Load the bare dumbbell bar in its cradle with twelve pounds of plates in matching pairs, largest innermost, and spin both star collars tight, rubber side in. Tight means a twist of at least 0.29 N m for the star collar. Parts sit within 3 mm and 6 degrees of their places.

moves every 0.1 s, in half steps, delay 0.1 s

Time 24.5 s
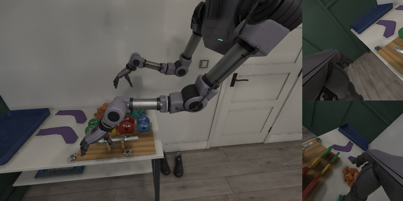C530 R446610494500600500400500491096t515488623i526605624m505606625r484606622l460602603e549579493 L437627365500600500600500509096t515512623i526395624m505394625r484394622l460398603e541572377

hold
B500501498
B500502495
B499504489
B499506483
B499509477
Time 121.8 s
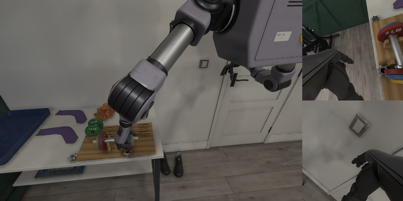C530 R655611530500600500479500598096t515488623i526605624m505606625r484606622l460602603e666579428 L464646388532592523575461554071t515512623i526396625m505456575r489460566l473463560e487543326

R500534500e500538500 L500534500e496534500
R500542500e500542500 L500544500e503544499
R500552500e498544499 L500552500e512556500
R500552500e498542499 L500550500e512554500
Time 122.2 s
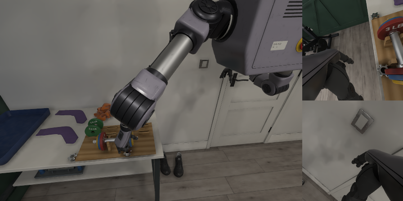C530 R655618530500600500479500598096t515488623i526605624m505606625r484606622l460602603e666586428 L464653388532592523575461554071t515512623i526396625m505456575r489460566l473463560e487550326

R500546500e498540499 L502544501e504546500
R500542500e500540500 L500542500e502542501
R500538500e500540500 L500538500e498538499
R500538500e500540500 L500538500e498538499
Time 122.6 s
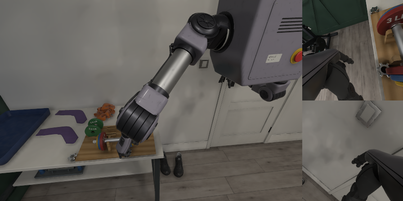C530 R655629530500600500479500598096t515488623i526605624m505606625r484606622l460602603e666595428 L464664388532592523575461554071t515512623i526396625m505456575r489460566l473463560e489561326

R500540500e500540500 L500540500e500540500
R500538500e500540500 L500538500e498538499
R500538500e500540500 L500540500e498538499
R500538500e500540500 L500538500e498538499
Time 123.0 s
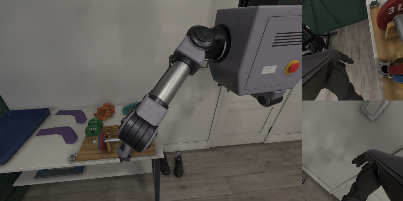C530 R655637530500600500479500598096t515488623i526605624m505606625r484606622l460602603e666604428 L464673388532592523575461554071t515512623i526396625m505456575r489460566l473463560e489570326

R500542500e500540500 L500542500e500542500
R500542500e500542500 L500542500e500542500
R500538500e500542500 L500538500e498538499
R500538500e500540500 L500538500e498538499
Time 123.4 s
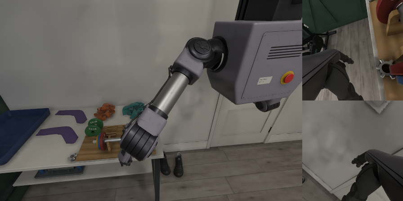C530 R655646530500600500479500598096t515488623i526605624m505606625r484606622l460602603e666613428 L464682388532592523575461554071t515512623i526396625m505456575r489460566l473463560e489579326

R500538500e500540500 L500538500e498538499
R500532500e502540501 L500532500e491530499
R500522500e503532502 L500522500e487518499
hold
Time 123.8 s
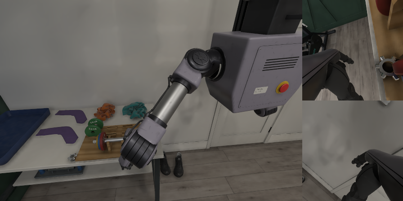C530 R655654530500600500479500598096t515488623i526605624m505606625r484606622l460602603e666622428 L464689388532592523575461554071t515512623i526396625m505456575r489460566l473463560e488587326

hold
hold
hold
hold
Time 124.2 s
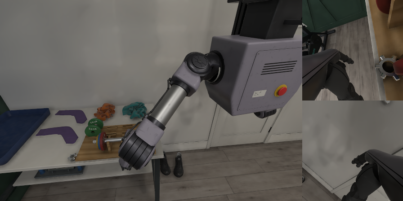C530 R655655530500600500479500598096t515488623i526605624m505606625r484606622l460602603e666623428 L464691388532592523575461554071t515512623i526396625m505456575r489460566l473463560e486587326

hold
L498484503502508508500t500494501i500502500
L497464510504516516500t500491501i499506500
L496450511505522519500t500488501i499508500
L495446516506526525500t500489500i499509499
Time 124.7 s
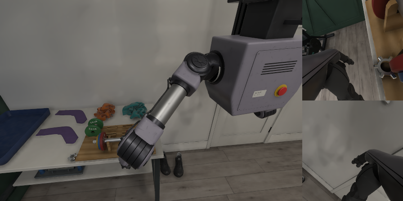C530 R655655530500600500479500598096t515488623i526605624m505606625r484606622l460602603e666623428 L464687389528593523580465549064t515507624i525400626m505456575r489460566l473463560e485584325

L492452521508526526500t500489500i499509500
L491460527506526525500t500494500i499510500
L484474539506528525500t500494500i500506500
L480488546508526526500t500495500i500505500
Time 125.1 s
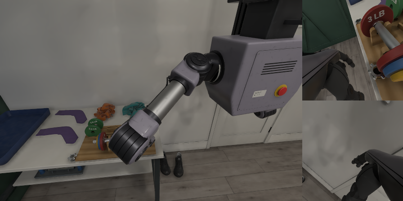C530 R655655530500600500479500598096t515488623i526605624m505606625r484606622l460602603e666623428 L462676393515596523593479530045t515494624i524412626m505456575r489460566l473463560e482577323

L482498543507522523500i500503500
L485504538505520519500t501485499i499515499m500500498r500500498l500500498
L489514526505512512500t500499500i500502500m500500499r500501500l500499500
L495522516t500490499i499510499m500500499r500500499l500500499
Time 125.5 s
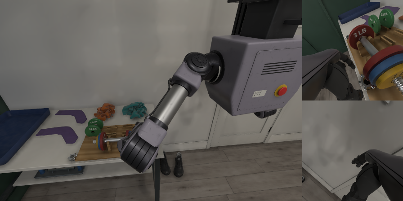C530 R655655530500600500479500598096t515488623i526605624m505606625r484606622l460602603e666623428 L457675402503597525599494512033t515486624i523420626m505456574r489460566l473463559e490587323

L499516506t499507500i500494500m500500501r500500501l500500501
L499506502500500500500
hold
L500500500
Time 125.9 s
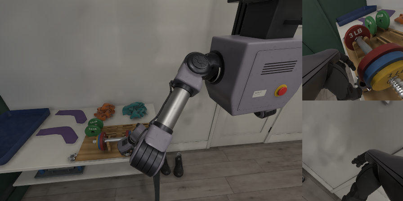C530 R655655530500600500479500598096t515488623i526605624m505606625r484606622l460602603e666623428 L456678405501597526599496510029t515484624i523423625m505456574r489460565l473462559e494592323

hold
hold
L498500499
hold
L498500499
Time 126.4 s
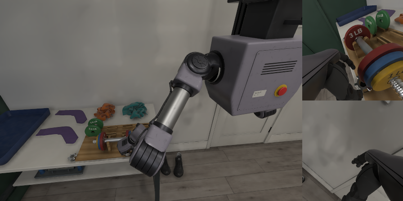C530 R655655530500600500479500598096t515488623i526605624m505606625r484606622l460602603e666623428 L456678404501597526599496510037t515489624i524419625m505456574r489460566l473462559e494592323

hold
hold
hold
L500514504
L499530509
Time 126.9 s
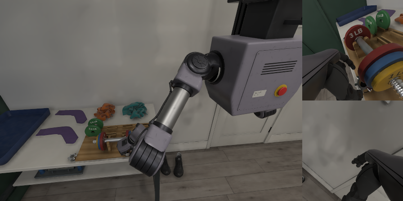C530 R655655530500600500479500598096t515488623i526605624m505606625r484606622l460602603e666623428 L456678404501597526599496510037t515489624i524419625m505456574r489460566l473462559e494592323

L503538511500502500500
L501534510
L499530506
L499524506t500497500i500502500
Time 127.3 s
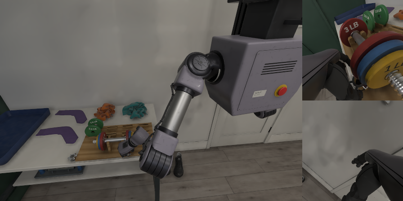C530 R655655530500600500479500598096t515488623i526605624m505606625r484606622l460602603e666624428 L456686407502597526599496510037t515489624i524419625m505456574r489460566l473462559e501600326

L501514503t500494500i499505500
L501506503
L500502500t500496500i499504500
L500502500t500497500i499504500
